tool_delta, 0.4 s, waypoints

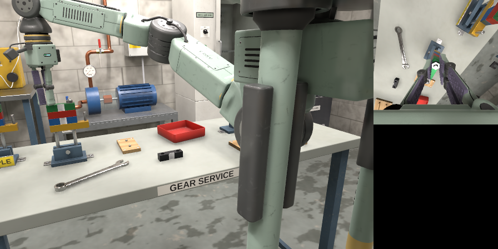R -400 137 751, 0 100 0, -77 0 64, 16. Base. Camera 336, -1 29 96, 100 2 0

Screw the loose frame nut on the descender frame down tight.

R499502500500500536511 B500500500
